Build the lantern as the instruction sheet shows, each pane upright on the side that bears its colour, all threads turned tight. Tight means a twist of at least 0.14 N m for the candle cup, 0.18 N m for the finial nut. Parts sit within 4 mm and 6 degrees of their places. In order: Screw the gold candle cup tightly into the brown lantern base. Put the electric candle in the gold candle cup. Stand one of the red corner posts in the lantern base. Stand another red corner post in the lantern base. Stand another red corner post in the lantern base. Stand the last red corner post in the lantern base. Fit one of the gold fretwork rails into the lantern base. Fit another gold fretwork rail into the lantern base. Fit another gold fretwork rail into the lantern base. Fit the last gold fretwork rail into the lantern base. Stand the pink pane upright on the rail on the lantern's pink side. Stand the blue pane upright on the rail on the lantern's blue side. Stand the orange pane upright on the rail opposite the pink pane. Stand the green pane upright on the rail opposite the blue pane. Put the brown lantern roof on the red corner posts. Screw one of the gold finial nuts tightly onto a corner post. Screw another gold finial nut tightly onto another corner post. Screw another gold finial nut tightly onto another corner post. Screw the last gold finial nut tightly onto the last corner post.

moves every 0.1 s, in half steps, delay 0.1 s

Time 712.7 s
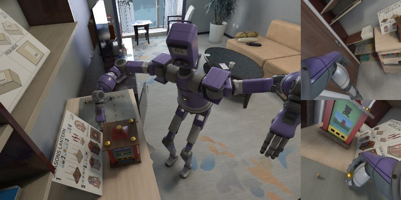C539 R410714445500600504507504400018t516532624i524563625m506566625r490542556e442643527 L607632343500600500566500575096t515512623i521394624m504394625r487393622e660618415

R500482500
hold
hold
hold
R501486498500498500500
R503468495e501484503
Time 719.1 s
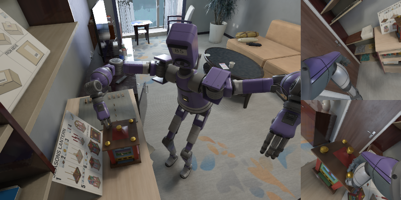C539 R433671407500600503541503409018t516531624i524563625m506566625r490543556e438628498 L607632343500600500566500575096t515512623i521394624m504394625r487393622e660618415

Rt500513496i499494498m500493497
Rt500515495i499493498m500492497
Rt500512496i499494498m500493497
R500500500500506500500t500516495i499493498m500491497
R500500500500530500500t500512496i499494498m500493497
R502500501500560500500i499495498e500482531
R503500499502582501500
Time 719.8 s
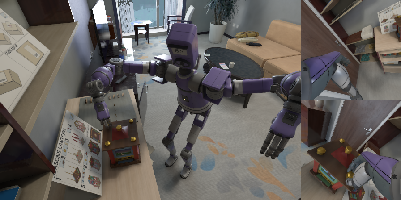C539 R434671407500600504520503402018t515531624i524563625m507566624r490543556e438627501 L607632343500600500566500575096t515512623i521394624m504394625r487393622e660618415

R501500498500590500500t501515495i499493498m500491497
R501500498500596500500t502517494m499489496e507464504
R501500498500598500500t503519494i498492498
R501500498500604500500
R499500497500608500500
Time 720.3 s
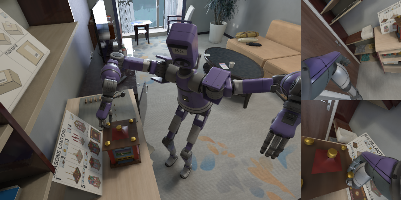C539 R434671407503600502439504421018t515532624i523563625m506566624r490543556e439619501 L607632343500600500566500575096t515512623i521394624m504394625r487393622e660618415

R499500497500610500500t502518494i499491497m500489496e514468424
R499500497502610501500
R497500496502608501500
R497500496500610500500e528488404
R496500498500612500500
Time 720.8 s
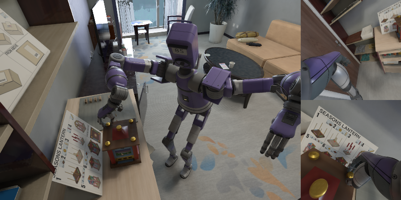C539 R433671406504600499400504508017t515531624i523562624m506565624r490543556e444613479 L607632343500600500566500575096t515512623i521394624m504394625r487393622e660617415

R498500499500610500500e539490410
R498500499500602500500e543484419
R498500499500592500500e541488431
R498500499500564500500
R498500499500530500500
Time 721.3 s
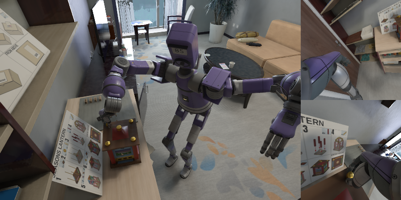C539 R433671406502600497439503579017t515531624i523562624m506565624r490543556e453612461 L607632343500600500566500575096t515512623i521394624m504394625r487393622e660618415

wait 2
R501500498
Rt501510497i499496499m500495498
Rt500499500i500499500m500499500
R500500500500482500500i500501500m500501500
R500500500500452500500t500498500i500501500m500501500
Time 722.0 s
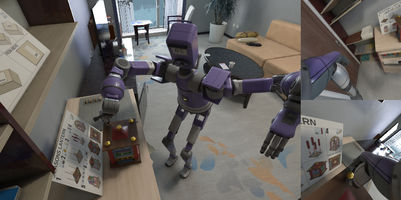C539 R433671406502600497438503579020t514530624i524563625m506567625r490543556e453612461 L607632343500600500566500575096t515512623i521394624m504394625r487393622e660618415

R500502500499424497500t500498500i500502500m500502500e479480550
R502502501499404497500t500497500i500503500m500503500
R502500501500396500500t500497500i500503500m500503500
R502500501500394500500i500502500m500501500e470494586
R501500503500392500500t500497500m500499500r500498504
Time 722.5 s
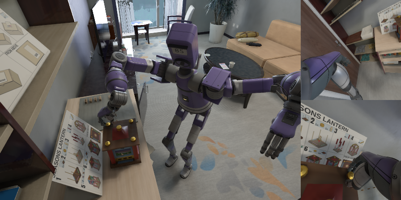C539 R433672406504600500400504506027t514526624i524567625m506570625r490543556e446608478 L607632343500600500566500575096t515512623i521394624m504394625r487393622e660618415

R501502503498392499500i500502500m500499500r500497506e473514594
R499502502498390499500r500497507
R499502502500390500500r500499506
R499500502501394498500m500501500r500500504e486532564
R498502499499400497500
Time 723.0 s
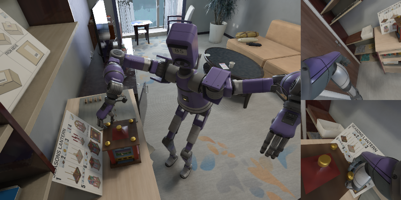C539 R434672407502600504440505420030t514524624i524569625m506569625r490540564e441614500 L607632343500600500566500575096t515512623i521394624m504394625r487393622e660618415

R496500498498406499500i500501500r500500501
R498502499500406500500r500500501
R498500499500408500500e488550487
R498502499498410499500e488558474
R500504500498420499500 Le499498502
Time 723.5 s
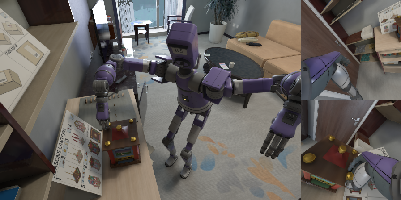C539 R433672406499600504520504402031t514524624i524570625m506570625r490540566e438626500 L607632343500600500566500575096t515512623i521394624m504394625r487393622e660618415

R502500501500450500500
Ri500500501m500500501
R500504500502496501500
hold
R500502500500500500500
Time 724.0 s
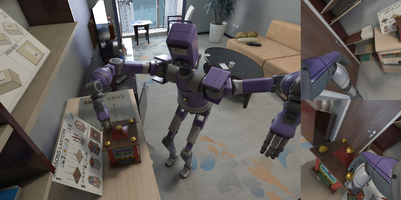C539 R433672406499600504541504409031t514524624i524569626m506570625r490540566e438628497 L607632343500600500566500575096t515512623i521394624m504394625r487393622e660617415

Rt501501500i500497500m500497500
Rt501504500i500495500m500495500
Ri500494500m500494500
R497502501502502501500t500504501i500494500m500495500
Rt500504499i500498499m500499499
R500502500500502500500t501511497i499496498m500497498r500500498
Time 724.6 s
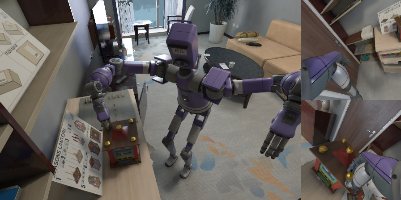C539 R433672406498600504540504409022t515527625i524564626m506563625r490540566e438627497 L607632343500600500566500575096t515512623i521394624m504394625r487393622e660617415

R500502500500504500500t502519494i499492497m500493496r500500497
R500500500500528500500t502520493i499491497m500492496
R498500499500558500500t502521493i499489497m499491496r500500497
R498500499500582500500t503518495i498491498m499492498r500500497
R499500497500592500500t503513497i498493499m500495499
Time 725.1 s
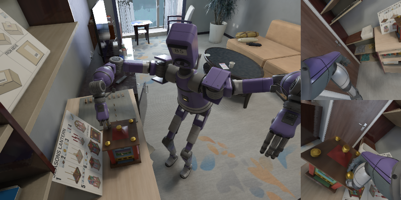C539 R433672407500600504505504400018t514529624i524563625m506562624r490541562e438625502 L607632343500600500566500575096t515512623i521394624m504394625r487393622e660617415

R499500497500598500500t504515496i498492498m500494499r500501497
R498502499500600500500t504518494m500493497
R498502499500604500500t504520494i499492497r500501497e507468463
R498502499500606500500i499490497m500492497r500501497
R498500499503610499500
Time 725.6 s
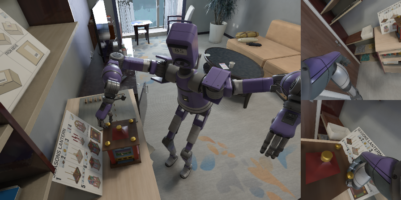C539 R433672407504600502424504435018t514529624i524562625m506561624r490542557e440618497 L607632343500600500566500575096t515512623i521394624m504394625r487393622e660617415

R498500499503610499500e518474415
R500500500502608501500t505519495i498492498m500493498r500501499
R499500502502612501500t506518495i498493498m500494498e526488408
R500500500503612499500t506517496i498493498
R500502500503610499500t505516496i498493498m500495498e537490413
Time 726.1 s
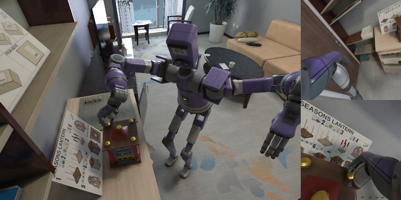C539 R433672407504600498404505527018t514528624i524562625m506561625r490543556e445614475 L607632343500600500566500575096t515512623i521394624m504394625r487393622e660617415

R500502500503604499500t505515496i499494498e543480423
R500502500500592500500t505514496i499495498m500496498e538488434
R500500500500564500500t505513497i499495499m500496499
R500500500501532498500t505512497
Rt505513496
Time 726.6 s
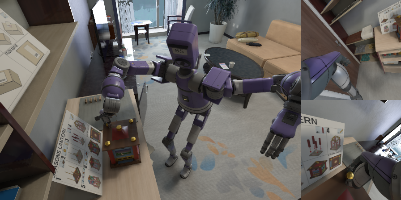C539 R433672407502600496441504581019t514528624i524562626m506561625r490543556e452612462 L607632343500600500566500575096t515512623i521394624m504394625r487393622e660617415

Rt505513497
Rt505512497i499495498
Rt502506499i499498499m500498499
Rt499500500i500500501m500501500
R498502499501484498500t500499500i500501500
R499502497501454498500t500499500i500502500m500502500e491486527
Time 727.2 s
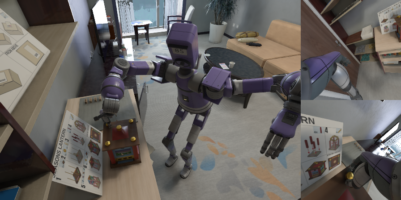C539 R433672407502600496441504580021t514526625i524562626m506562625r490543556e452612462 L607632343500600500566500575096t515512623i521394624m504394625r487393622e660617415

R499502497499424497500t501499500i500503500m500502500
R499502497499402497500t500498500i500504500m500503500e475480568
R501502498500394500500t500495500i500508500m500507500r500498504
R501502498500392500500t500497500i500508500m500506500r500499505
R501502498499392497500i501508500m500504500r500499506e471506588
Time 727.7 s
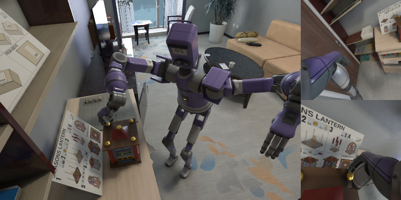C539 R433672407504600499402504517030t514523625i523568625m506568625r490542557e446609479 L607632343500600500566500575096t515512623i521394624m504394625r487393622e660617415

R500502500499390497500t501502500r500499506
R501502498500392500500
R501502498500392500500i500501500r500499504e482530576
R501502498498396499500i500499500
R500502500499398497500
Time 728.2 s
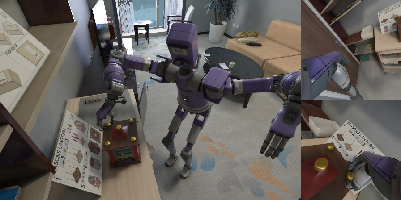C539 R433672406503600504433504426033t515524625i524574625m506570625r490540565e440615500 L607632343500600500566500575096t515512623i521394624m504394625r487393622e660617415

R500502500501404498500i500498500
R500502500500404500500i500498500
R500502500498406499500i500498500e488552492
R500502500500410500500i500498500
R502502501500420500500
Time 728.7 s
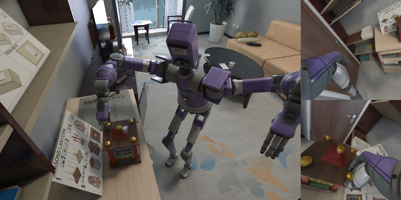C539 R433672406500600504513504401031t515524625i524571625m506570625r490540566e438626500 L607632343500600500566500575096t515512623i521394624m504394625r487393622e660617415

R502500501500450500500
hold
R500500500500496500500
hold
hold
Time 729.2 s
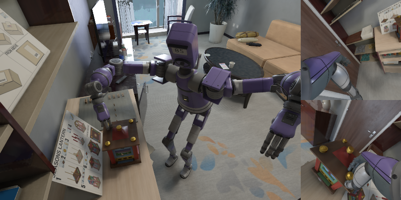C539 R433672406499600504541504409031t515524625i524570625m506570625r490540566e438628497 L607632343500600500566500575096t515512623i521394624m504394625r487393622e660617415

Rt500503500i500499500m500498500
R500502500502502501500t500506500i500496500m500495500
hold
R500500500500502500500t500501499i500496500m500495500
Rt500500499i500496500m500496500
R498500499500506500500i500496500
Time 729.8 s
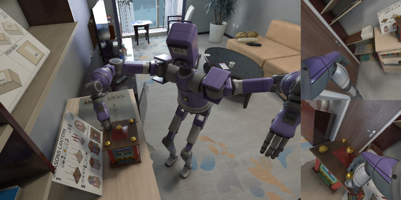C539 R433672407499600504540504408023t515526624i524565625m506564625r490540566e438628497 L607632343500600500566500575096t515512623i521394624m504394625r487393622e660617415

R498500499500532500500t501509499i500499500m500498499r500500499
R497502501500562500500t502518496i499496498m500495497r500500497
R499502502500582500500t502525492i499492497m499491496
R500500500500592500500m499490496r500500497
R499500497500598500500t502522493i498490497m499489496r500500497
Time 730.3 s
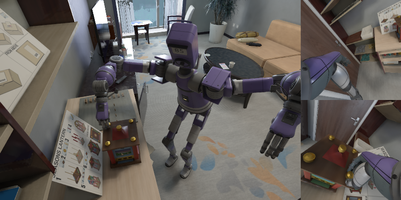C539 R433672407501600505486505401018t514530624i524563625m506563625r490540563e438624503 L607632343500600500566500575096t515512623i521394624m504394625r487393622e660617415

R499500497500600500500e506468483
R498500499500604500500t504521493r500500497
R498500499500606500500t505521493i498492497r500501497
R496500498500608500500e514470424
R498500499502610501500t505520494m500491497r500501497
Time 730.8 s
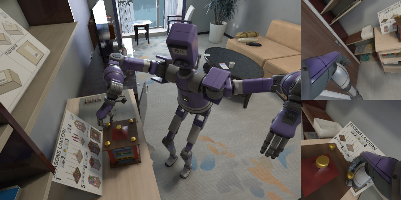C539 R433672407505600501412505452018t514530624i524562624m505562625r490541559e440617493 L607632343500600500566500575096t515512623i521394624m504394625r487393622e660617415

R497500501502612501500
R497500501503612499500e527488406
R497500501501612498500i499493498m500493497r500501499
R499500502503612499500t503520494e540484412
R499500502503602499500r500501499e544476421
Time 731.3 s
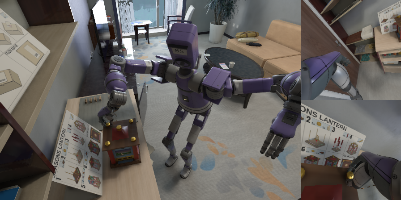C539 R433672407505600497412505547018t514529624i524562624m505561625r490542556e447614471 L607632343500600500566500575096t515512623i521394624m504394625r487393622e660617415

R500500500502590501500e539486435
R499500502502562501500
R499500502501528498500t505519494i498494498
Rt505518494
Rm501493497
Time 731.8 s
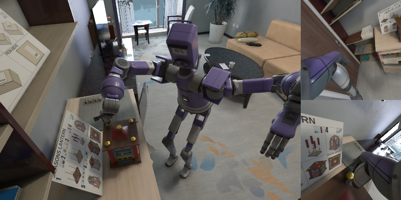C539 R433672407502600496442505581018t513529624i523562624m505562625r490543555e452612462 L607632343500600500566500575096t515512623i521394624m504394625r487393622e660617415

Rt505518495
Rt502509498i500497499m500497499
Rt499500500i501500500m499500500
R497500501501480498500t500499500i500501500m499501500e498488513
R498500499501450498500t500499500i500502500m500502500
R498500499500422500500t500499500i499503500m500503500
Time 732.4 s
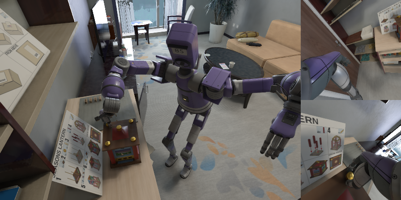C539 R433672407503600497429504570023t513526625i524563624m505563625r490543555e452610464 L607632342500600500566500575096t515512623i521394624m504394625r487393622e660617415

R500500500500404500500t500498499i500504500m500504500e475482568
R500500500500394500500t500497499m500504500
R502500501501390498500i500501500e471496584
R501500498501392498500t500499500
R501500498498390499500e473516594
